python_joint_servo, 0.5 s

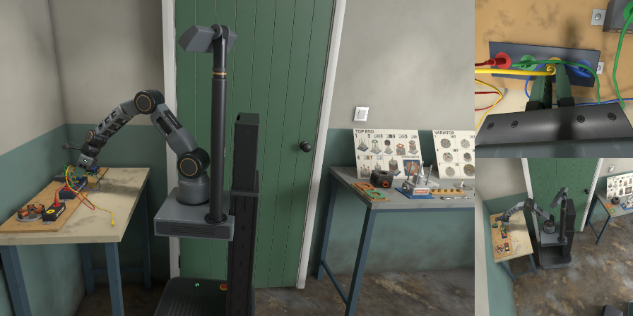R joints 11 32 98 35 30 -63, 614 -54 89, 45 20 -87, 42 -91 0, 10. Torso joints 483. Base. Camera -180 1186 631, 4 -95 -32, -100 -6 5
arm.servo_j([0.194, 0.564, 1.706, 0.609, 0.523, -1.102])
arm.gripper.move(0.010)
torso.move(0.483)
base.move(0.000, 0.000, 0.000)

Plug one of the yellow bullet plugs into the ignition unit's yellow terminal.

arm.servo_j([0.194, 0.580, 1.710, 0.629, 0.507, -1.126])
arm.gripper.move(0.000)
